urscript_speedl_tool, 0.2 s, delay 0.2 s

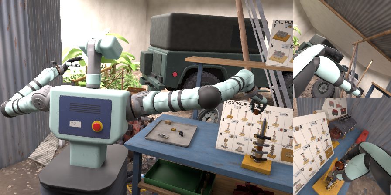R 558 347 1141, 8 93 37, 95 4 -31, 10, tips 13 22 104, 13 52 106, 5 38 53. L -410 203 1545, 99 -15 7, 12 37 -92, 81, tips 13 10 103, 18 -89 104, 3 -89 105. Base. Camera 633, 1 26 97, 100 -5 0

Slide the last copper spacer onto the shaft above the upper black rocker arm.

speedl(in_tool([-0.013, 0.041, -0.018, -0.09, 0.01, 0.17]), a=5) # right
rq_move(255) # right
set_thumb([0.000, 0.000, 0.000]) # right
set_index([0.000, 0.000, 0.000]) # right
set_middle([0.000, 0.000, 0.000]) # right
speedl(in_tool([-0.001, 0.000, 0.002, 0.00, 0.00, 0.00]), a=5) # left
rq_move(0) # left
set_thumb([0.000, 0.000, 0.000]) # left
set_index([0.000, 0.000, 0.000]) # left
set_middle([0.000, 0.000, 0.000]) # left
set_base([0.000, 0.000, 0.00])
